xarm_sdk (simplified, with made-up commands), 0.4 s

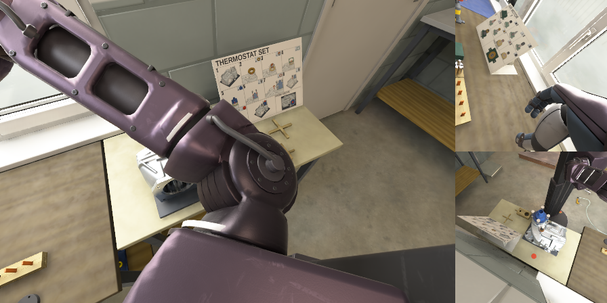R 565 -38 990, 0 -1 -100, 96 -29 0, 31, tips 13 17 104, 20 61 105, 6 62 105, -8 34 55, -18 33 50. Base. Head -76 57. Camera 69 -70 1350, 13 -53 -84, -97 -25 0
arm.set_servo_cartesian([564.7, -38.2, 990.5, 179.8, 0.2, 73.3])
arm.set_gripper_position(332)
arm.move_thumb(12.5, 17.3, 104.2)
arm.move_index(20.0, 61.1, 104.8)
arm.move_middle(5.6, 61.7, 105.1)
arm.move_ring(-8.4, 33.6, 55.5)
arm.move_little(-17.6, 33.2, 50.4)
base.move(0.0, 0.0, 0.0)
head.move(-75.8, 56.6)

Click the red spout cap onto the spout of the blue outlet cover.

arm.set_servo_cartesian([555.6, -75.1, 985.9, 179.9, 0.2, 68.9])
arm.set_gripper_position(615)
arm.move_thumb(12.5, 3.4, 104.3)
arm.move_index(20.0, 75.1, 104.8)
arm.move_middle(5.6, 74.7, 105.1)
arm.move_ring(-8.8, 33.7, 55.9)
arm.move_little(-18.1, 32.8, 50.0)
base.move(0.0, 0.1, 0.0)
head.move(-75.6, 56.6)
